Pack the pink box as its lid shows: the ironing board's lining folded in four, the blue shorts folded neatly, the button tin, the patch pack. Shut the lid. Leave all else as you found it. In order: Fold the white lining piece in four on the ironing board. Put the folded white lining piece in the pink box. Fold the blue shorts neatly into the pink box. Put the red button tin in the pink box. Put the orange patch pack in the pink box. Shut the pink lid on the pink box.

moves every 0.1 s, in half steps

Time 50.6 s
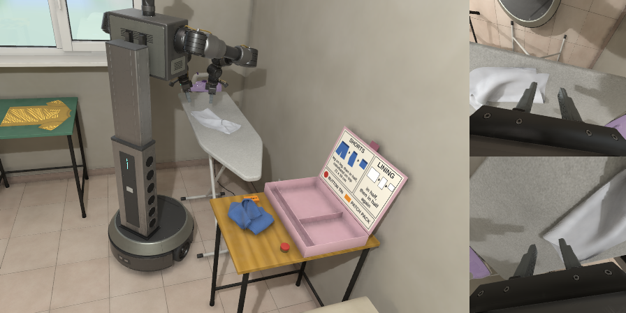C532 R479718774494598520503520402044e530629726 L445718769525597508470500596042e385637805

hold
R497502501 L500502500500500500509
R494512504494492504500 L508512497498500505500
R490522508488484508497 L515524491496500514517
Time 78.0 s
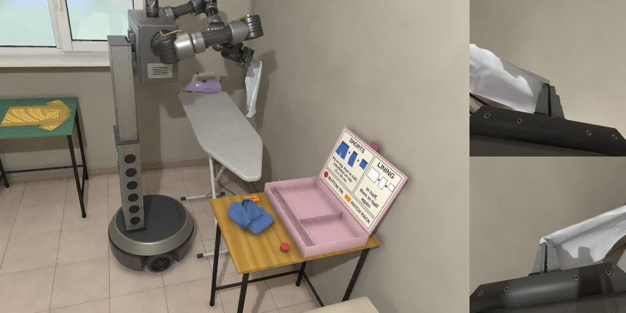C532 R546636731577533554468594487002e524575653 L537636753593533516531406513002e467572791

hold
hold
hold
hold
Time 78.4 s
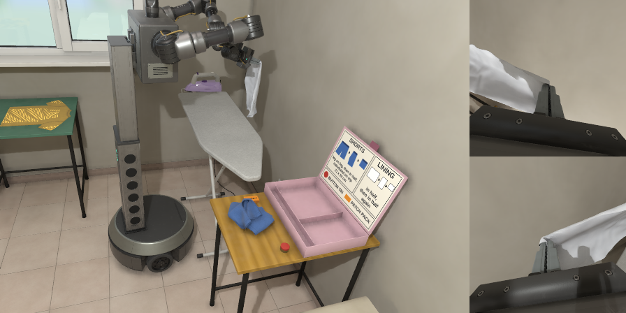C532 R546636731577533554468594487002e524575653 L537636753593533516531406513002e466573792

hold
hold
hold
hold
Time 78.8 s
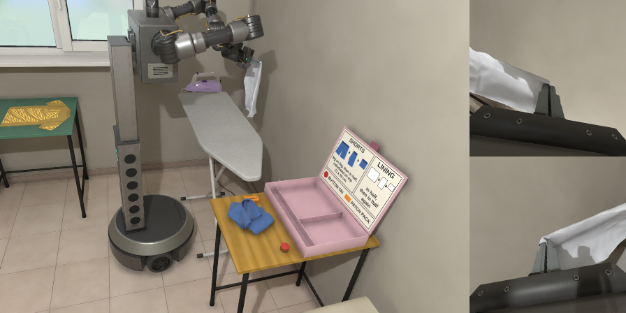C532 R546636731577533554468594487002e524575653 L537636753593533516531406513002e466573792

hold
hold
hold
hold
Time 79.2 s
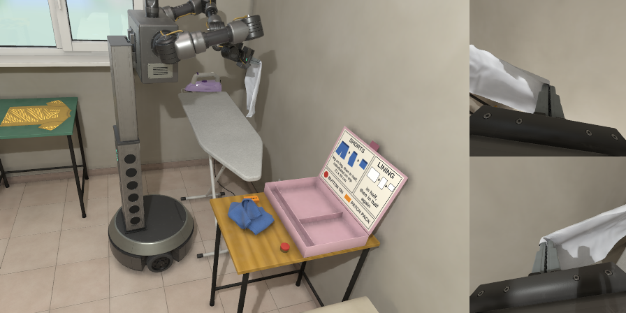C532 R546636731577533554468594487002e524575653 L537636753593533516531406513002e466573792

hold
hold
hold
hold
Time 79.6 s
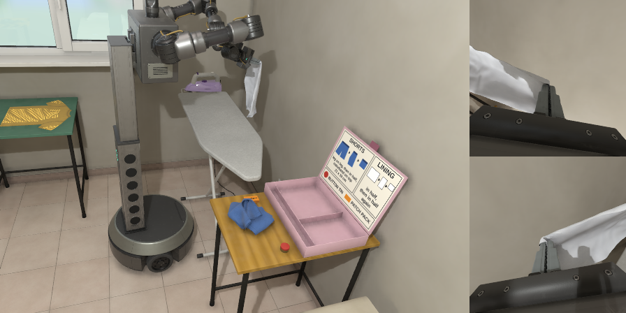C532 R546636731577533554468594487002e524575653 L537636753593533516531406513002e466573792

hold
hold
hold
hold
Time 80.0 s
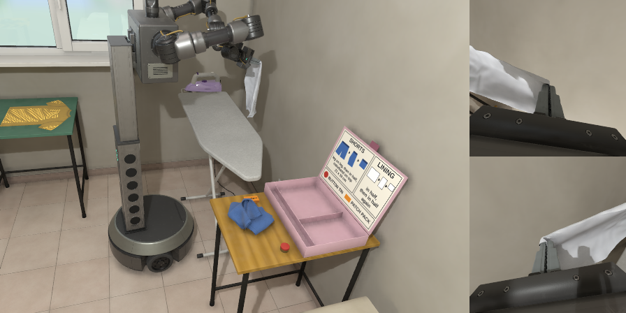C532 R546636731577533554468594487002e524575653 L537636753593533516531406513002e466573792

hold
hold
hold
hold
hold
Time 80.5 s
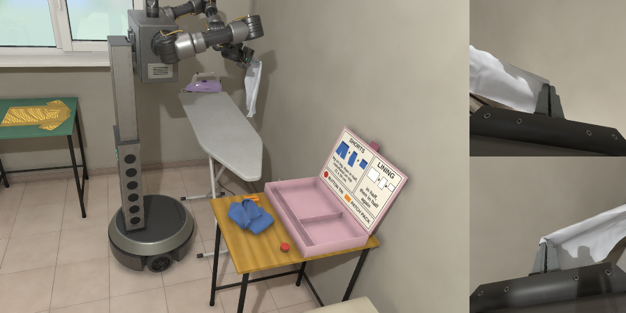C532 R546636731577533554468594487002e524575653 L537636753593533516531406513002e466573792

hold
hold
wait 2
R492512494498502505500e490486517 L495512496498502505500
R487524485496506509500e482478536 L492524490496506509500
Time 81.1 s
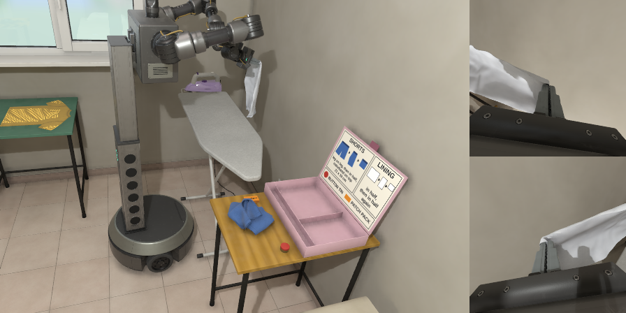C532 R545637730577535554467593487002e524574654 L536637753593535515533406513002e466573793

R484530482495508511500e477472542 L489532486495508511500
R483532484494508513500e475472541 L487532485494508513500
R483532484494508513500e474472539 L487532485494508513500
R486530483495508511500e475476535 L489530486497508512500
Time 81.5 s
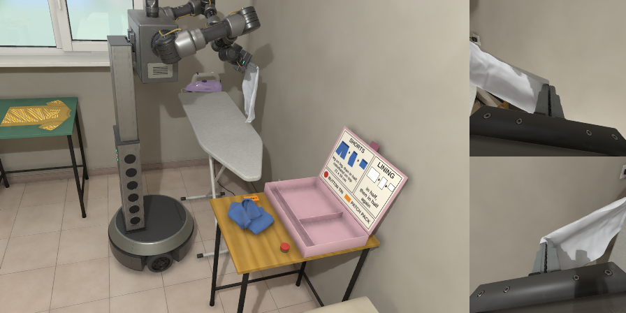C532 R542643727576543548458590486002e519569663 L534643750590543509541410514002e464576797

R491532485497506512500e492496514 L494532489497506512500
R499534488497502512500e509514491 L500534491495502511500
R501536492496500509500 L503536493496500509500
R501536492496500509500 L499536493498500510500
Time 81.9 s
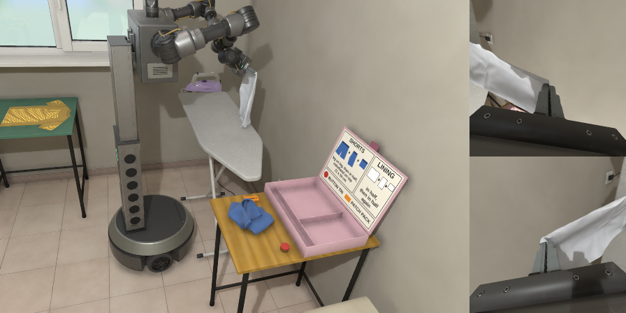C532 R541650725574550545452586485002e519570663 L534650748587550505548414516002e465580799

R481542489497500512500 L478544490497500512500
R457548487496500514500 L458550485496500514500
R444554483495500515500 L446554484495500515500e515516482
R444554483495500515500 L445552486495500515500
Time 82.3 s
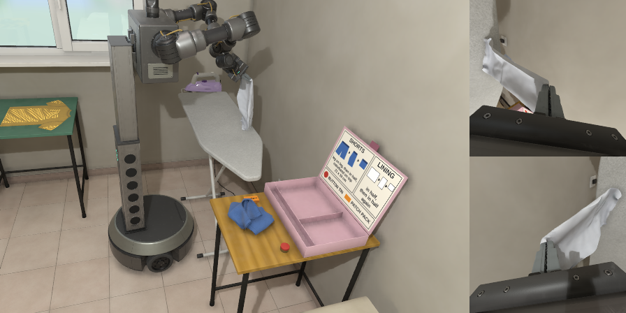C532 R534661722569558543444581483002e520575666 L527661745582558504556419518002e467584797

R447556482495500515500e489518534 L446554484495500515500
R448556483493500515500e479506546 L449556481495498515500
R449558481493500515500e480514544 L449558481495500515500
R447558482495500515500e485528537 L447558482498500514500
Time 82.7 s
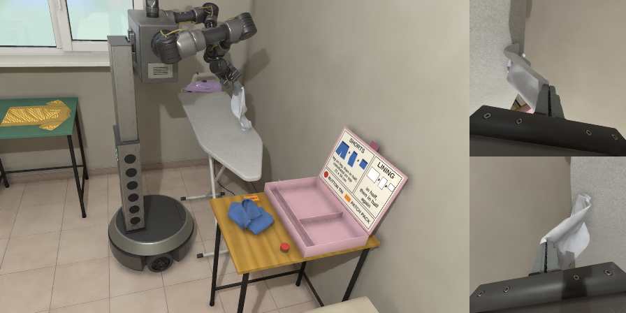C532 R523672718562566541435574479002e516579674 L515672742575566501565427520002e470589793

R445558481495500515500 L445560481496500514500
R445558481494500513500 L447558482496500514500
R447558482496500514500 L447558482495500515500
R448556485496500514500 L446558484495500515500
